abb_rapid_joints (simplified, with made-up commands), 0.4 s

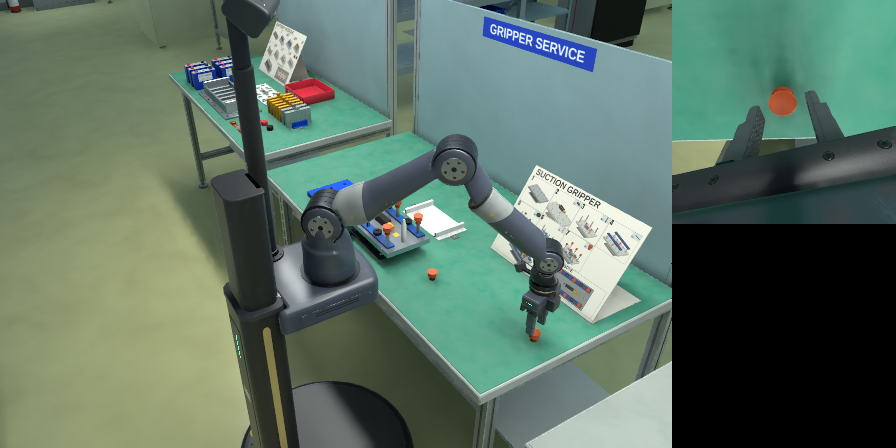R joints 41 65 66 0 49 33, 475 -364 52, 0 0 -100, 96 27 0, 46. Torso joints 582. Base. Camera -483 -1179 1140, 37 76 -54, 88 -46 -5
MoveAbsJ [41.3,64.9,66.0,0.1,49.1,33.1], v10, fine, tool0;
g_MoveTo 45.9;
Set_torso [581.7];
Set_base [0.0,0.0,0.0];

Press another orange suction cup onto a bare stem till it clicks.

MoveAbsJ [41.5,66.9,65.3,0.2,47.8,33.0], v40, fine, tool0;
Set_base [0.0,-0.1,0.0];
